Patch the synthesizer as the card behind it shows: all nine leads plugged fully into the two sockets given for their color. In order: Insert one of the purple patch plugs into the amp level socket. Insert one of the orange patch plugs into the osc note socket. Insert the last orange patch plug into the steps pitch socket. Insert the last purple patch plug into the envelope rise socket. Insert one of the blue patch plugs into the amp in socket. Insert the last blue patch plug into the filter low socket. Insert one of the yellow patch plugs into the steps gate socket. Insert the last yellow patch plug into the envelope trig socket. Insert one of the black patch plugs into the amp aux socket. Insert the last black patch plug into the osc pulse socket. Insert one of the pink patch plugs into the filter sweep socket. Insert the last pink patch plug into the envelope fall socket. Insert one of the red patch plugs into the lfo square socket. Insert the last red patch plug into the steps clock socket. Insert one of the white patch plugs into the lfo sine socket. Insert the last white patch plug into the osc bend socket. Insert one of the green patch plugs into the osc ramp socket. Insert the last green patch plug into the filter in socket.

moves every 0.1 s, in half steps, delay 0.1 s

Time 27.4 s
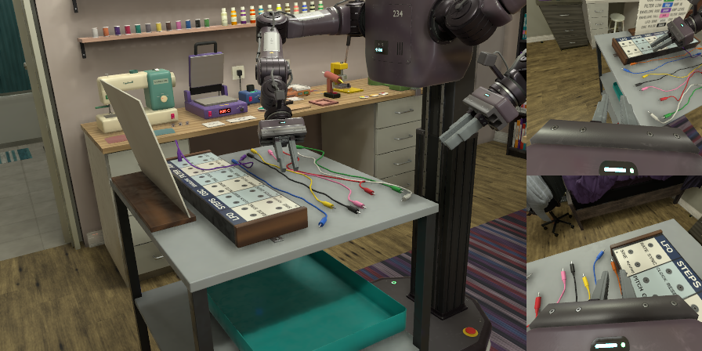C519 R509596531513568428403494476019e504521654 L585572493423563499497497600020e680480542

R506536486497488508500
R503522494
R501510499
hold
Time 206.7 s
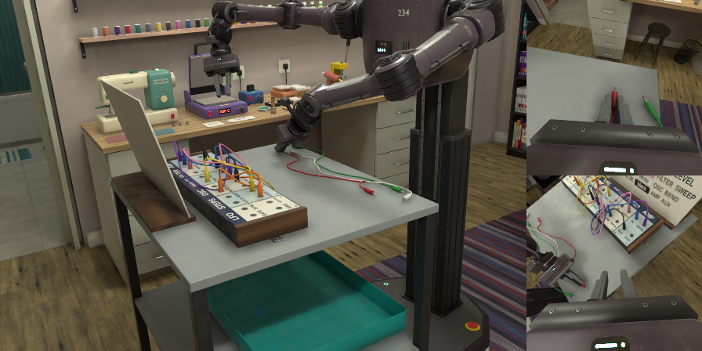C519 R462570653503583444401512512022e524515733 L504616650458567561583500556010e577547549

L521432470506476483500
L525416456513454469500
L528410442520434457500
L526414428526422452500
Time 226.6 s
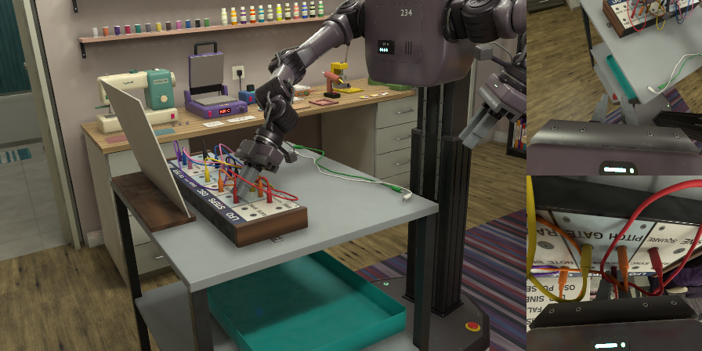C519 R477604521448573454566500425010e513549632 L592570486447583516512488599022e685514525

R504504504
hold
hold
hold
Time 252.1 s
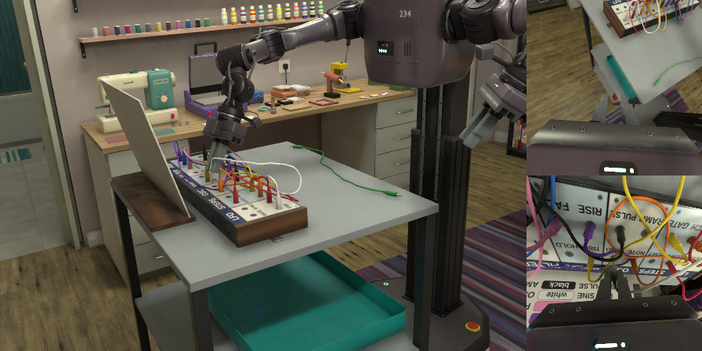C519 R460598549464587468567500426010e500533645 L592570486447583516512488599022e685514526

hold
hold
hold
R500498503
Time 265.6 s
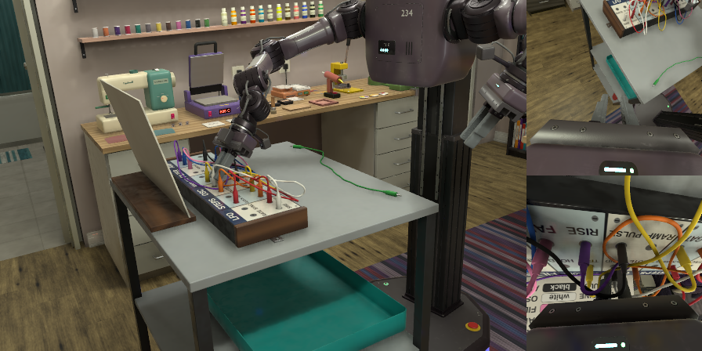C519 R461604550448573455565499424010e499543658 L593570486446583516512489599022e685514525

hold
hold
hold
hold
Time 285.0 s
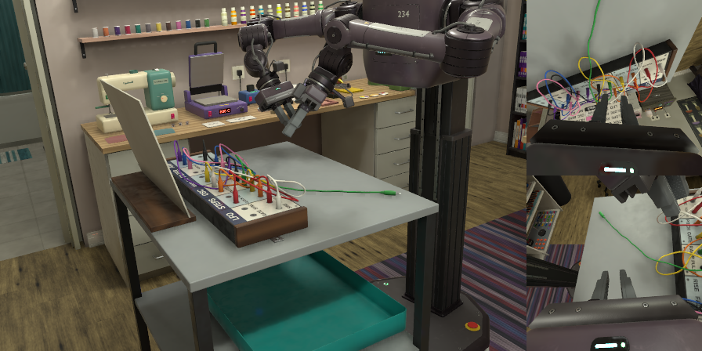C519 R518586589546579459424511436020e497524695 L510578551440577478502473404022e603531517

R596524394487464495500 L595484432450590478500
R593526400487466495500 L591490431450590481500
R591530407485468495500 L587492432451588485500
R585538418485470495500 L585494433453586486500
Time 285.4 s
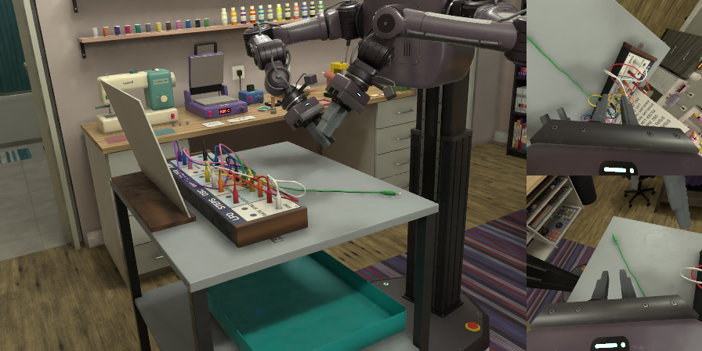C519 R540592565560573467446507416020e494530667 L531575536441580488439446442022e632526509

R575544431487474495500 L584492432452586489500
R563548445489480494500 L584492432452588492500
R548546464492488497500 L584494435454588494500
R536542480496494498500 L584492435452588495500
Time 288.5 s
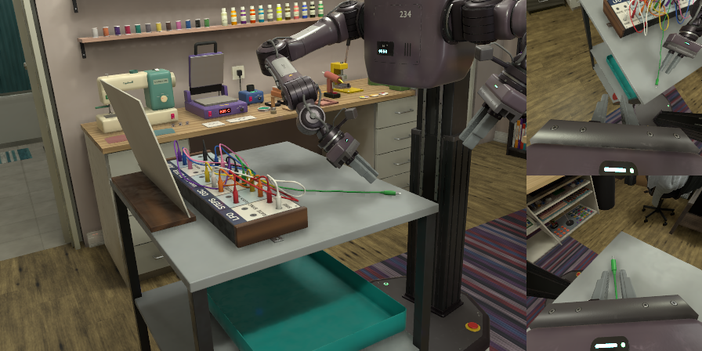C519 R563610548569567474464500407020e505541639 L592570486447583516512488599022e685517525

R532530490499498499500
R520526495499498499500
R510516499
R506506503
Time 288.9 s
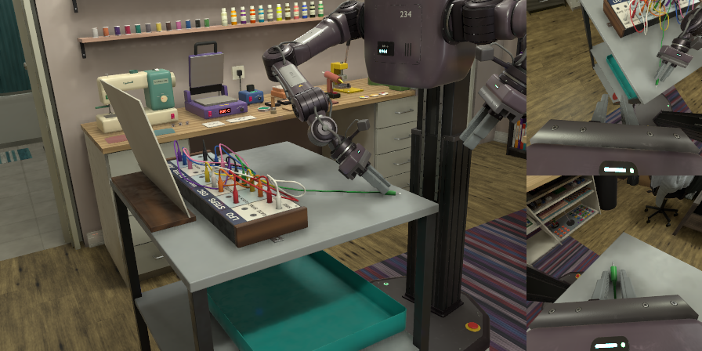C519 R570617545570567475466500406020e509545634 L592571486447583516512488599022e685517525

R501502504
R500500503
hold
hold
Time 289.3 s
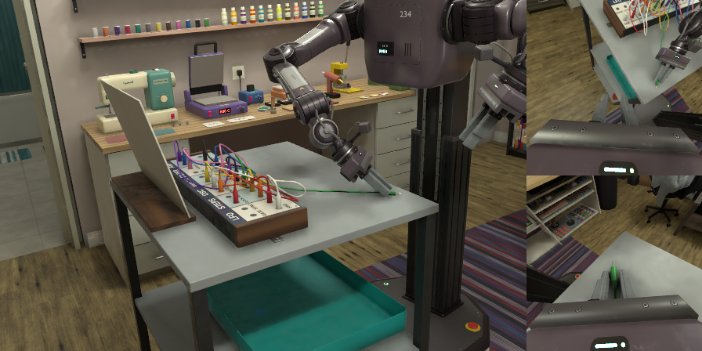C519 R570618545570567475466500406020e510546634 L592570486447583516512488599022e685517525

R501498501500500500481
hold
hold
hold
hold
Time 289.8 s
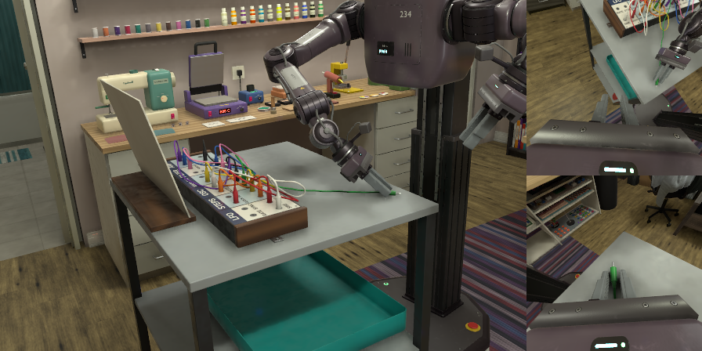C519 R570618545570567475466500406015e510546634 L592570486447583516512488599022e685517525

hold
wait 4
R497492506
R493480507
R483460508507508499500
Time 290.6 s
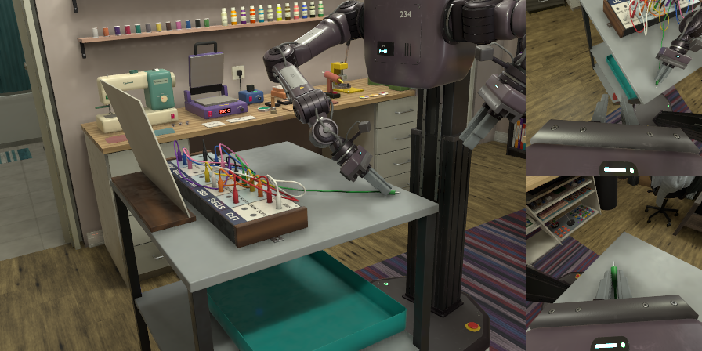C519 R570617545570567475466500406010e509545634 L592570486447583516512488599022e685517525

R474442513516520499500
R462428518531540499500
R455420525545558496500
R445422529553572495500
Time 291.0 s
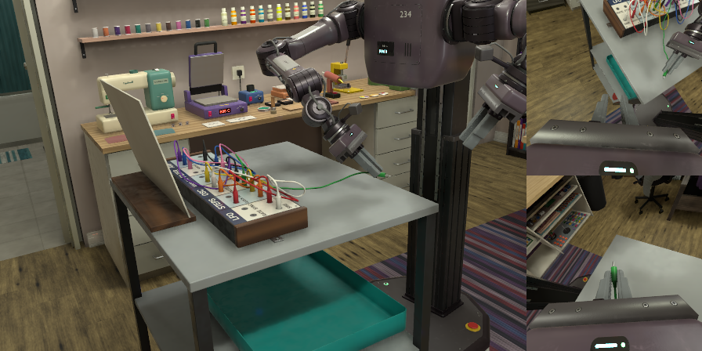C519 R563603547565571471445517418010e505541640 L592570486447583516512488599022e685517525

R439430534553582493500
R433440539550588490500
R427448542549592488500
R423460546545594487500e482472546
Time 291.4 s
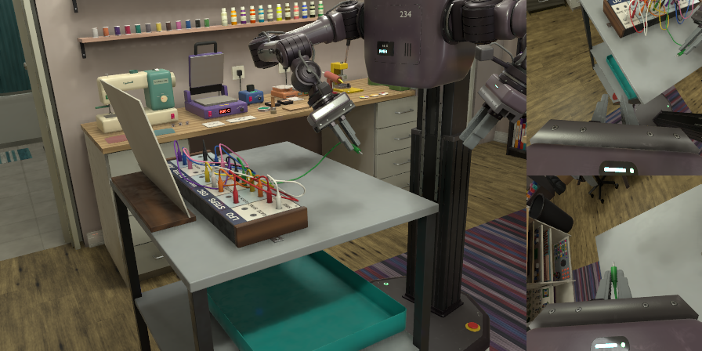C519 R548589555548580465412543478010e499537650 L592570486447583516512488599022e685517525

R421470550539594486500e482464554
R418482553533596483500e483458559
R417490554529598482500e489472562
R417492554524598481500e494484559
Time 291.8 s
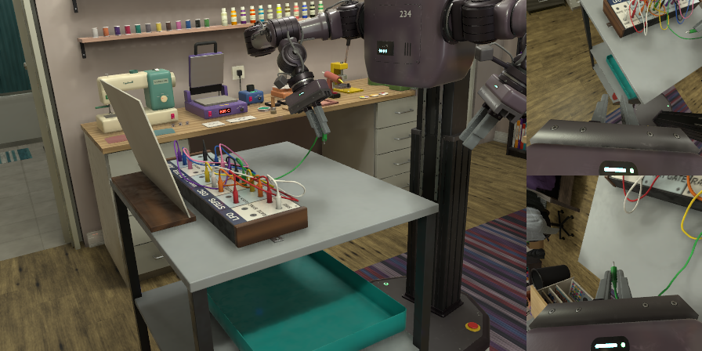C519 R528583567527587459436548560010e494529667 L592570486447583516512488599022e685517525

R418496556519600483500e497478559
R418496556515600481500e501486561
R418496556508600479500e504496558 Le493504493
R415498555504602478500
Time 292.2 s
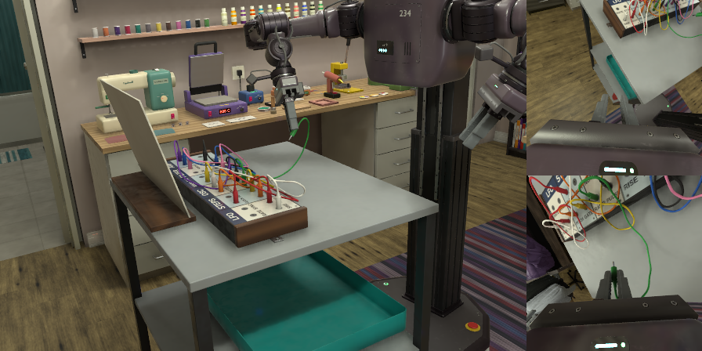C519 R511582577510589456495545589010e494526678 L592570486447583516512488599022e685517525

R414498551500600479500 L500498503
R413496544494600478500
R409496537488600478500
R404496525483600478500
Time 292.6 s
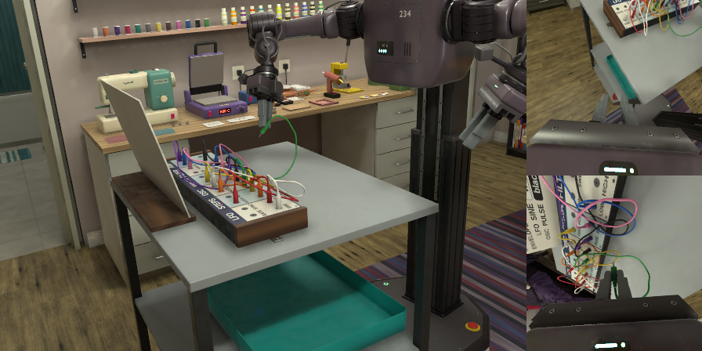C519 R492582587490588454565541564010e496527691 L592570486447583516512488599022e685517525

R402496514477598478500
R404498501473596476500e500506497
R403498488469596477500e497514481
R406498477464592478500
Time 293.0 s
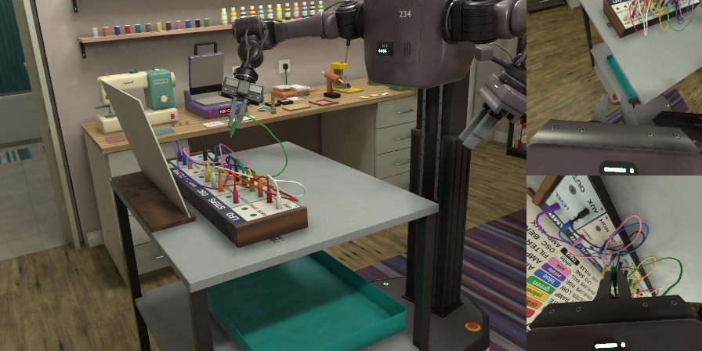C519 R467581588468583454595528484010e497529693 L592570486447583516512489599022e685517525

R409502472461586481500
R414516470464574484500
R425534474469558487500
R451550482478534493500
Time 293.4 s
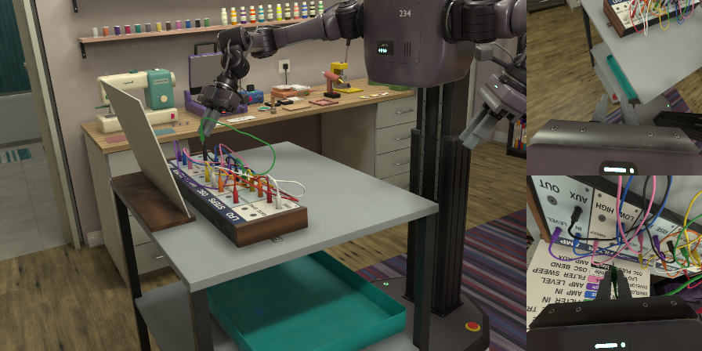C519 R448585581453576456572505431010e497536686 L592571486447583516512488599022e685517525

R476562492490516498500
R493556498497506500500
R501542501
R503528503
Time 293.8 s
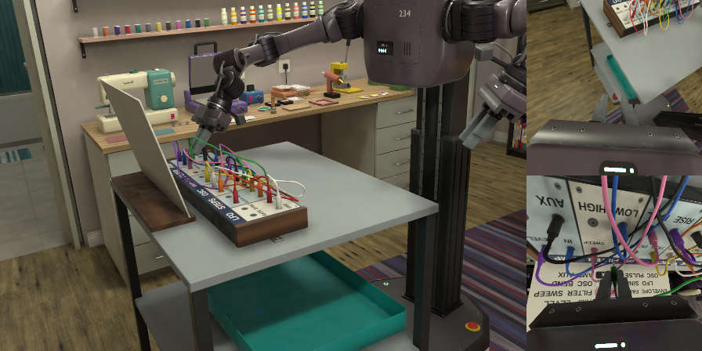C519 R444596580450575457566501425010e497540684 L592570486447583516512488599022e685517525

R503514503499498501500
R501504501
hold
hold
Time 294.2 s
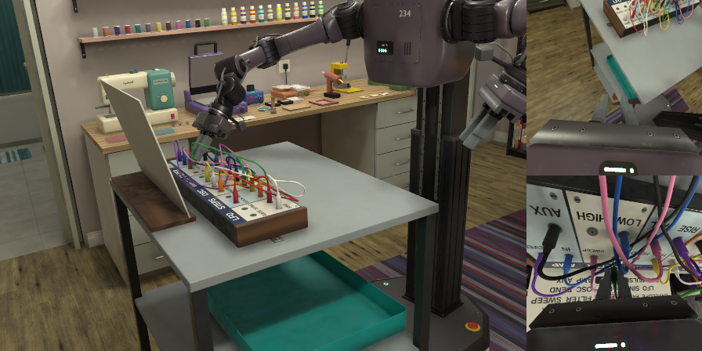C519 R445599580450574456567501425010e498542685 L592570486447583516512488599022e685517525

R503498500499500499500
R504498499
R506498500
R506498500
R503502500
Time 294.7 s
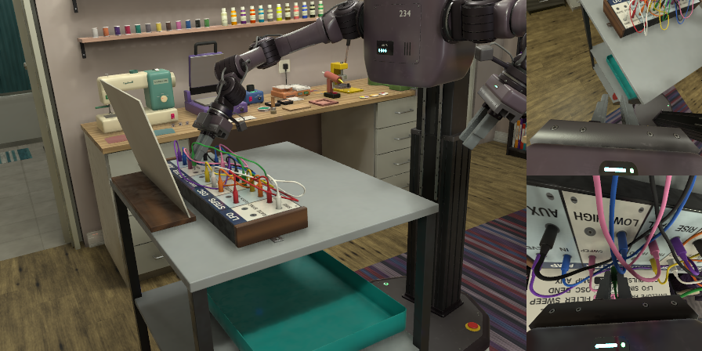C519 R445599579450575455567500425010e498542685 L592570486447583516512488599022e685517525

R501508501
R500512503
R500512503
R501512504e497498494
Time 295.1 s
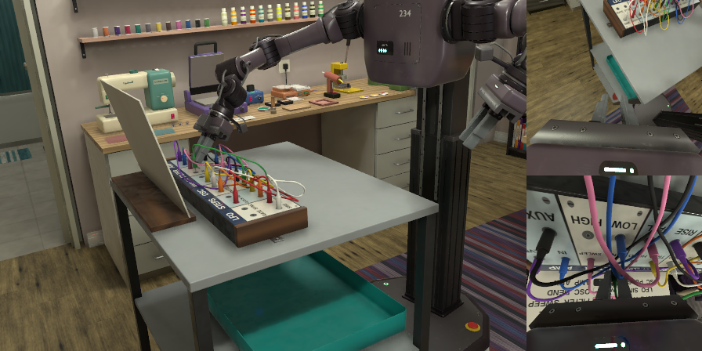C519 R445601579450575455567500425010e498543685 L592570486447583516512488599022e685517525

R501516504501500499500
R501518501
R503524503503500497500
R503532506
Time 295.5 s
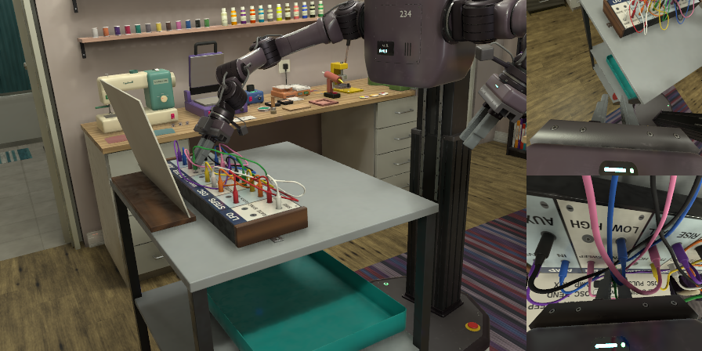C519 R446602579450574456566500425010e498542684 L592570486447583516512489599022e685517525

R504536507503498494500
R504538507506498495500
R505546509507498493500
R505552509
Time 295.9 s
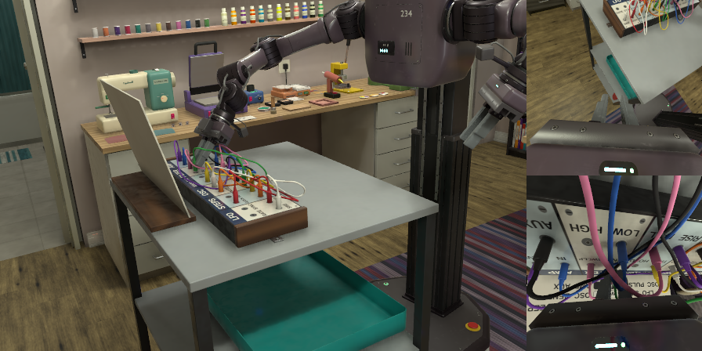C519 R446603579449574455566500425010e498543684 L592570486447583516512489599022e684517525

R507558510509498492500
R507560510510498491500
R507560510
hold
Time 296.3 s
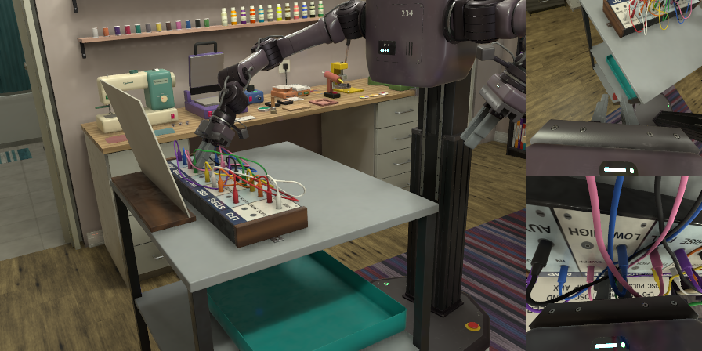C519 R446604579449573455566500425010e498544684 L593570486447583516512489599022e684518524

hold
R507550510
R505540509509498492500
R505530506506498492500
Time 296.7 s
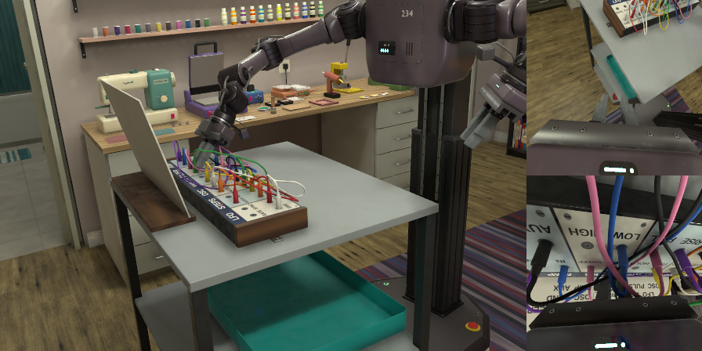C519 R446604579449574455566500425010e498544684 L593570486447583516512489599022e684518524

R504520504503498494500
R504512504
R503504503501500499500
R503502503
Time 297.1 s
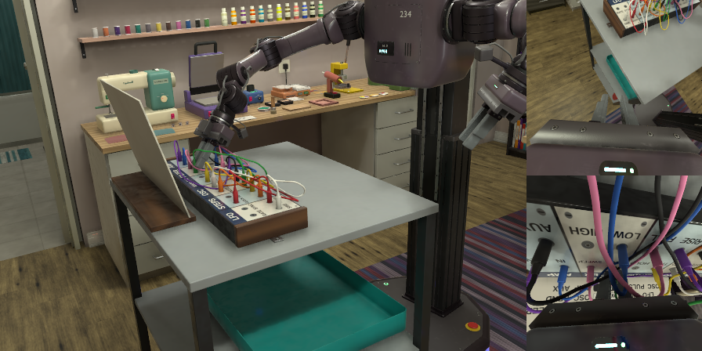C519 R445604579450574455567500425010e498543684 L592571486447583516512488599022e684518525

hold
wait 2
R503502503501500499514
hold
hold
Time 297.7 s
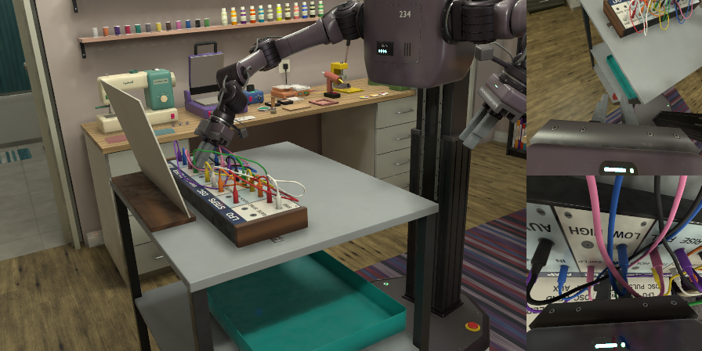C519 R445604579450575456566500425010e498543684 L592570486447583516512488599022e685518525

hold
hold
hold
hold
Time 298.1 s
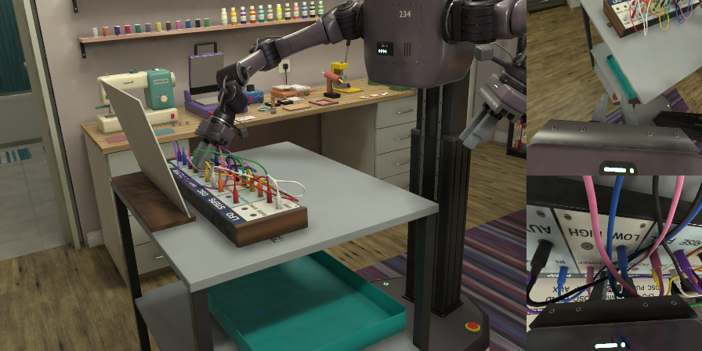C519 R446605579450575456566500425024e498543684 L592570486447583516512488599022e685518525

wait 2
Re506516497
Re514536498
Re519546497
R501500501e520548495
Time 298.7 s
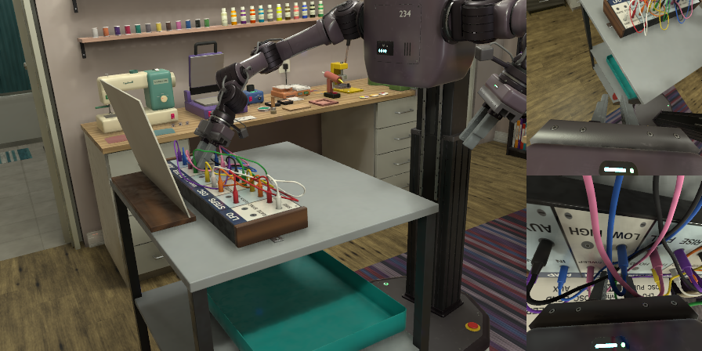C519 R446605579450575456566500425024e501550684 L592570486447583516512488599022e685517525

Re523548493
Re526550490
Re527548489
Re528548486
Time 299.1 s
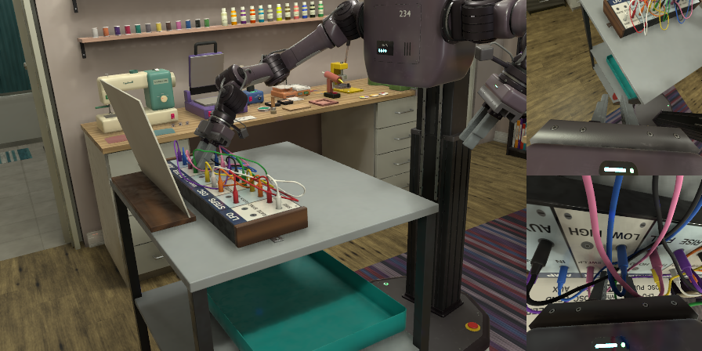C519 R446605579451575456566500425024e505558683 L592570486447583516512488599022e685517525

Re531546483
Re533546480
Re535544476
Re537542475
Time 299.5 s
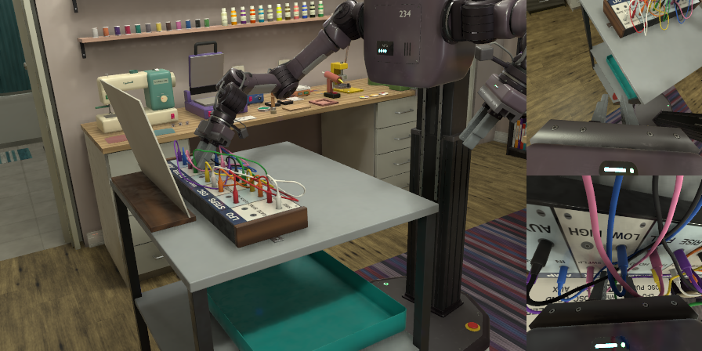C519 R446605579451575456566500425024e514570679 L592570486447583516512488599022e685517525

Re537540472
Re538538471
Re540534469
Re540530466
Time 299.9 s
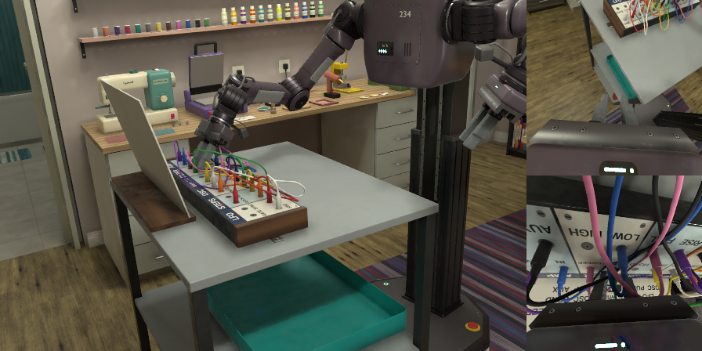C519 R446605579451575456567500425024e520577675 L592571486447583516512488599022e685518525

Re540526466
Re537522466
Re536520468
R500498503499500501500e534516466
